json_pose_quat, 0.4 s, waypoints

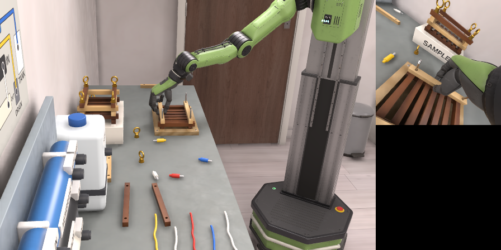R 641 -500 56, 1 4 -100, 61 -79 -3, 11, tips 14 34 125, 21 61 126, 4 61 126, -10 40 66. Base. Camera 2034 359 784, -80 -42 -43, -49 87 5
{"arm": {"position": [0.641, -0.500, 0.056], "rotation": [0.019, -0.947, -0.320, -0.013], "gripper": 0.011, "thumb": [0.014, 0.034, 0.125], "index": [0.021, 0.061, 0.126], "middle": [0.004, 0.061, 0.126], "ring": [-0.010, 0.040, 0.066]}, "base": [0.000, 0.000, 0.000]}

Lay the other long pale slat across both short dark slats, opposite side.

{"arm": {"position": [0.641, -0.500, 0.058], "rotation": [0.017, -0.947, -0.320, -0.013], "ring": [-0.010, 0.040, 0.065]}}
